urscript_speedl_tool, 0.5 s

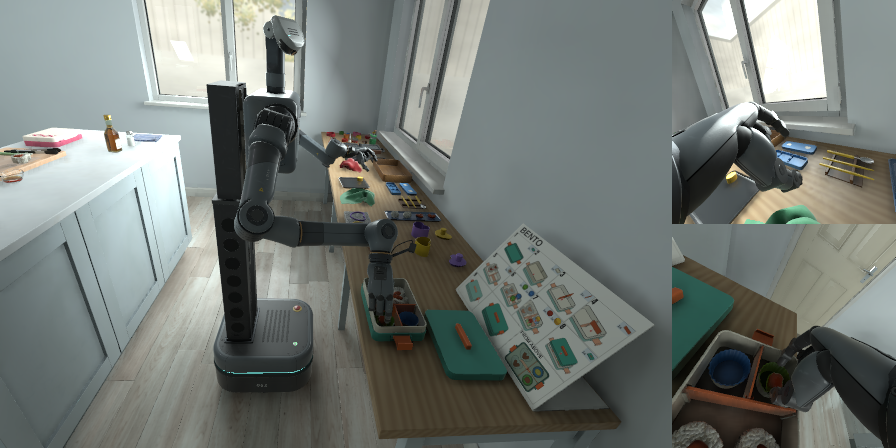R 184 612 672, 11 99 -3, -16 -1 -99, 20, tips 16 21 123, 26 71 125, 6 44 75, -13 40 67. L 214 464 1584, 67 74 4, -48 47 -74, 37, tips 17 -9 124, 27 -83 125, 6 -44 74, -13 -40 67. Base. Camera 669, 4 46 89, 100 -8 0

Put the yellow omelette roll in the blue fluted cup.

speedl(in_tool([0.002, 0.001, -0.037, 0.00, -0.04, -0.26]), a=5) # right
rq_move(234) # right
set_thumb([0.001, 0.009, 0.000]) # right
set_index([0.000, -0.011, 0.000]) # right
set_middle([0.000, 0.000, 0.000]) # right
set_ring([0.000, 0.000, 0.000]) # right
speedl(in_tool([0.000, 0.000, 0.000, 0.00, 0.00, 0.00]), a=5) # left
rq_move(156) # left
set_thumb([0.000, 0.000, 0.000]) # left
set_index([0.000, 0.000, 0.000]) # left
set_middle([0.000, 0.000, 0.000]) # left
set_ring([0.000, 0.000, 0.000]) # left
set_base([0.000, 0.000, 0.000])
